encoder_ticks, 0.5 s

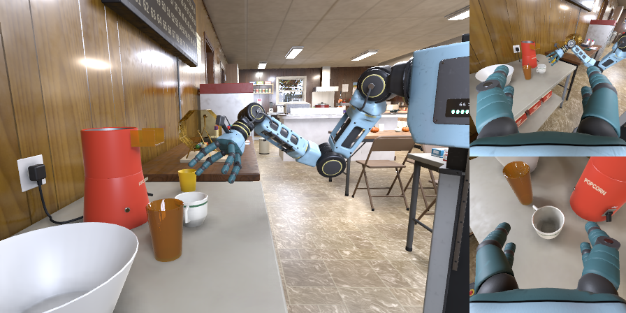R joints -8 28 45 113 -123 79 -118, 458 -506 124, 78 7 -63, 9 -100 0, 111, tips 19 -64 131, 19 64 131, -19 64 131, -19 -64 131. L joints 53 22 -18 73 -64 87 -148, 546 69 319, -10 -99 -7, -99 10 5, 112, tips 19 66 131, 19 -66 131, -19 -66 131, -19 66 131. Torso joints 657. Camera 887 56 288, -66 -73 -18, -74 68 -2
1961,2367,2564,3336,645,2951,707,111,19,-64,131,19,64,131,-19,64,131,-19,-64,131,2646,2293,1838,2877,1318,3040,365,112,19,66,131,19,-66,131,-19,-66,131,-19,66,131,657

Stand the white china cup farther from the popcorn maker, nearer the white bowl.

2000,2352,2472,3239,597,2855,673,109,19,-62,131,19,63,131,-19,63,131,-19,-63,131,2646,2293,1838,2876,1318,3040,365,112,19,66,131,19,-66,131,-19,-66,131,-19,66,131,657
